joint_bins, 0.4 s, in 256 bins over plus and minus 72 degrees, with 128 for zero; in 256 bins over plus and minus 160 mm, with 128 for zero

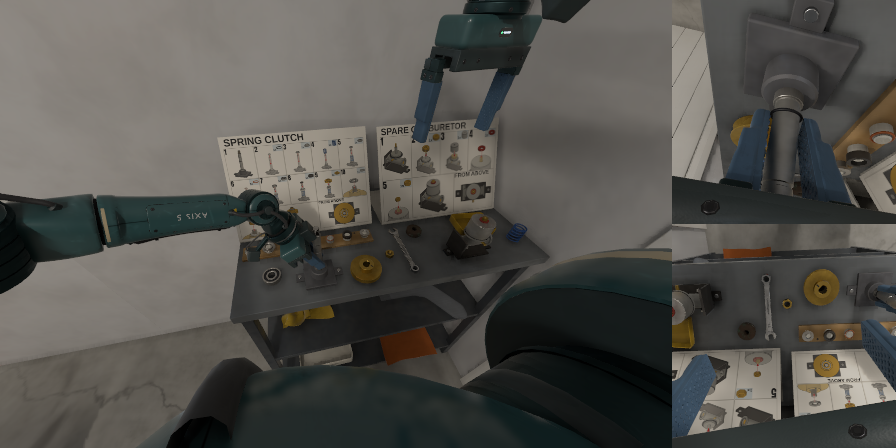R joints -14 123 41 105 -51 102 -145, 354 -325 387, 0 0 -100, 0 100 0, 110. L joints 92 5 -112 79 -63 44 -40, 443 -126 67, -10 -49 -87, 98 -19 0, 23. Torso joints 422. Base. Camera 106 -32 506, 68 -28 -68, -39 -92 0

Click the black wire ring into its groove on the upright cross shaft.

128 128 128 128 128 128 128 255 126 128 127 127 127 127 127 87 128 128 128 128
